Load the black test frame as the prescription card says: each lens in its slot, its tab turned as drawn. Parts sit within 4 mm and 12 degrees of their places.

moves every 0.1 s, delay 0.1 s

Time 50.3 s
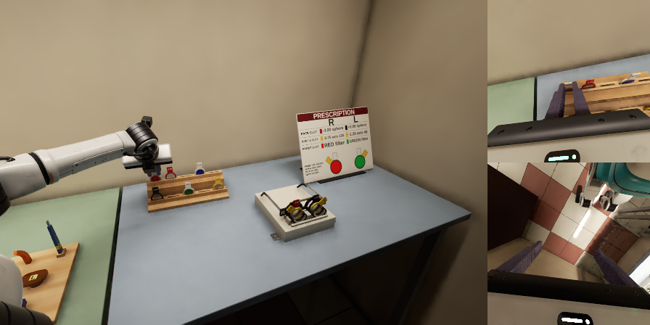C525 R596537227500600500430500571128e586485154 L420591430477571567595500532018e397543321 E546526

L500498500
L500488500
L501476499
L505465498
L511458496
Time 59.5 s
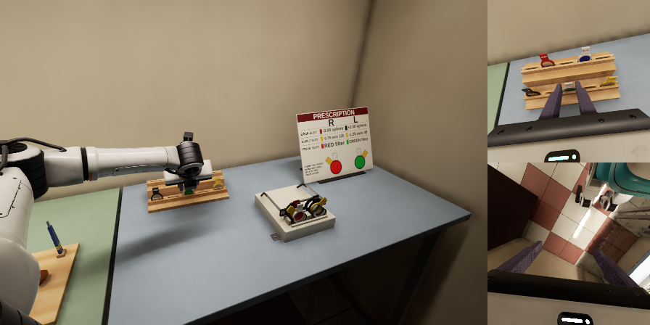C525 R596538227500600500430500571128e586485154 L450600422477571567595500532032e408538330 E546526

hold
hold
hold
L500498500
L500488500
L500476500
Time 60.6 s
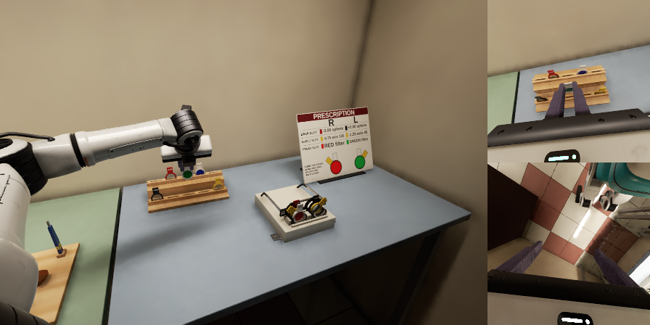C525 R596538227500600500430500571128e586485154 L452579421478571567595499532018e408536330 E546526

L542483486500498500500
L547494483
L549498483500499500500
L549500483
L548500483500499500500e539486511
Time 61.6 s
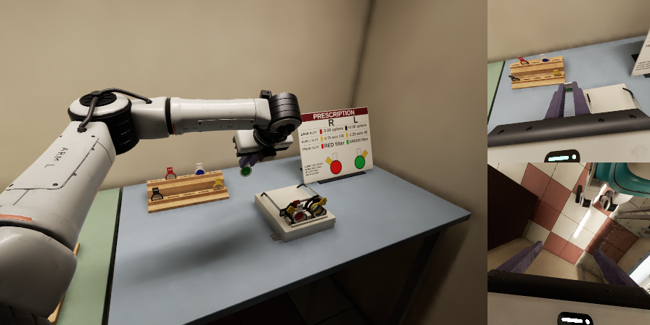C525 R596538227500600500430500571128e586485154 L502570404475571566593500536018e446521342 E546526

L548499483501500499500
L548499483
L549500483500499500500
L549499483
L548500483
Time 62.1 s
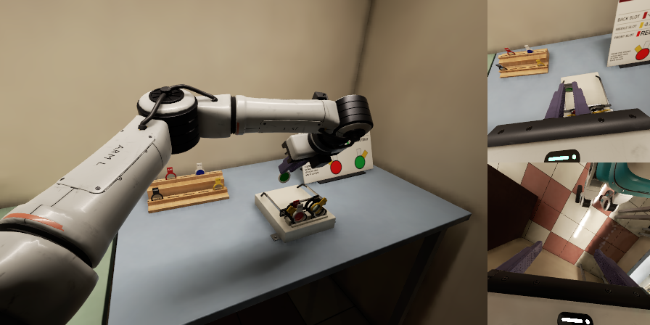C525 R596538227500600500430500571128e586485154 L529569395474571565593500537018e473520339 E546526

L543505484501500499500
L537513487
L523527493500500500500
L510536497500500500500
L503533500
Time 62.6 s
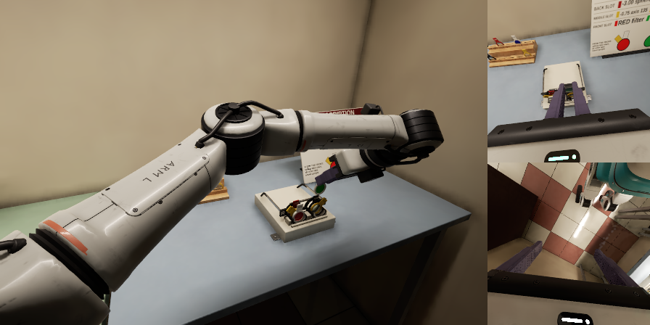C525 R596538227500600500430500571128e586485154 L550576387473571565592500538018e495525331 E546526

L501523500
L500512500
hold
hold
hold
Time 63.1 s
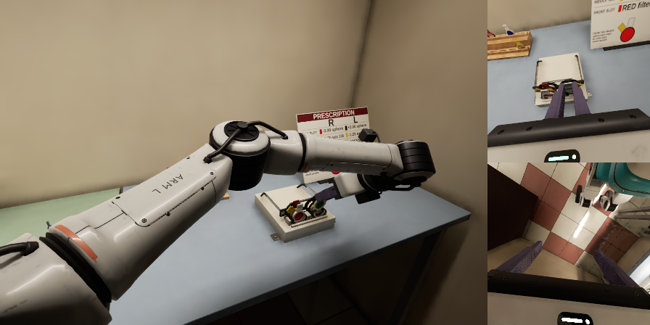C525 R596538227500600500430500571128e586485154 L551586387473571566592500538018e496530331 E546526

L500501500
L500504500
L500506500
L500506500
L500505500
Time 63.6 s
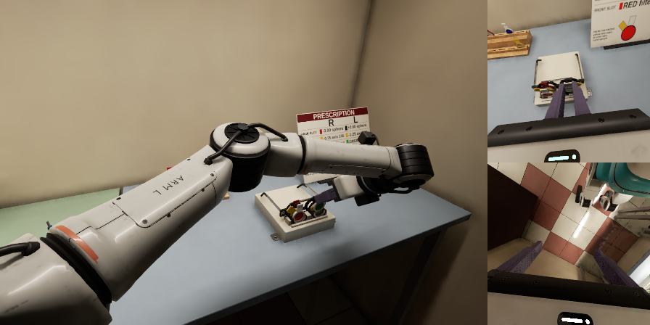C525 R596538227500600500430500571128e586485154 L551588387473571565592500538018e496531331 E546526

L500505500
L500505500
L500505500
L500505500
L500504500500500500510
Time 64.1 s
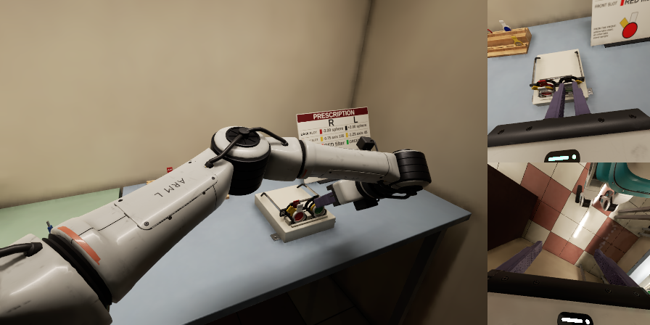C525 R596538227500600500430500571128e586485154 L551591387473571565592500538018e496532331 E546526

L500502500500500500506
hold
hold
hold
hold
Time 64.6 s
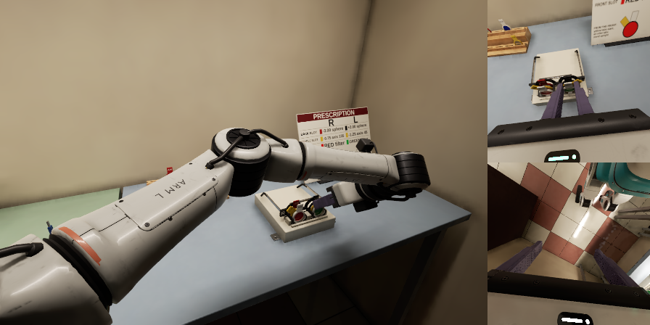C525 R596538227500600500430500571128e586485154 L551592387473571565592500538024e496533331 E546526

hold
hold
L500490500
L499480500
L497471496
L493467492500500500540
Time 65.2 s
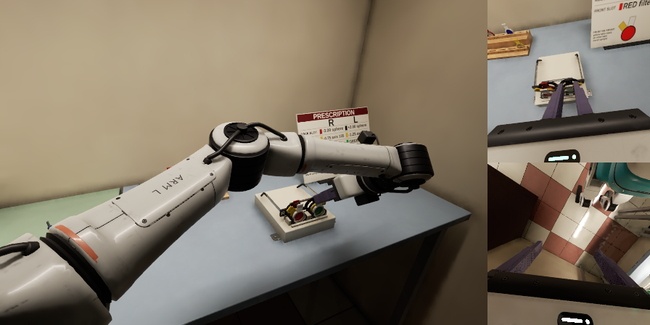C525 R596538227500600500430500571128e586485154 L551586387473571565593500538024e495531331 E546526

L485471483500500500540e483477506
L478477475500500500540
L475481472500499500540e477477506
L476484474499499501537e481474501
L482489480499499501500e487477498
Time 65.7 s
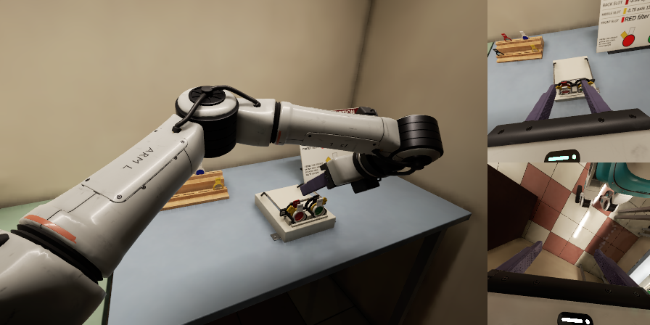C525 R596538227500600500430500571128e586485154 L541572375474570566593499537064e485519334 E546526

L488493486e492482497
L493497493e497490498
hold
hold
hold
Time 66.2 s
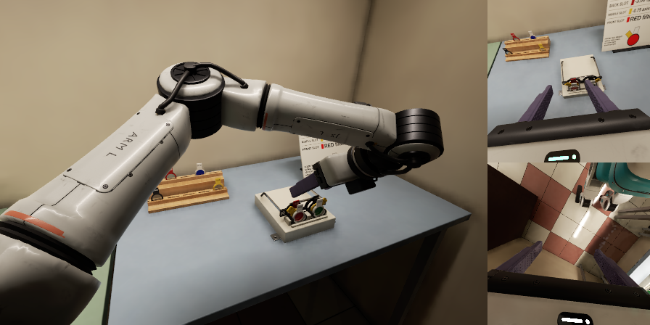C525 R596538227500600500430500571128e586485154 L537569370473571565592500538080e480511334 E546526

hold
hold
hold
hold
hold
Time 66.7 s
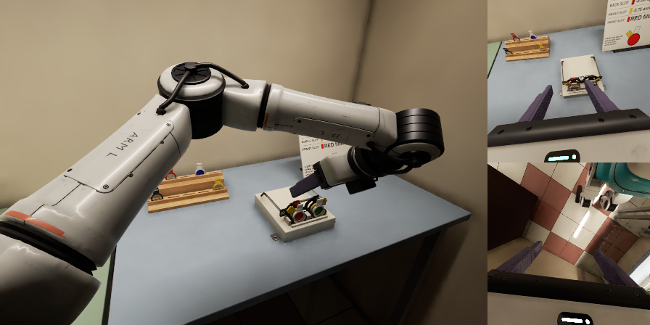C525 R596538227500600500430500571128e586485154 L537569370473571565592500538080e481511334 E546526

hold
hold
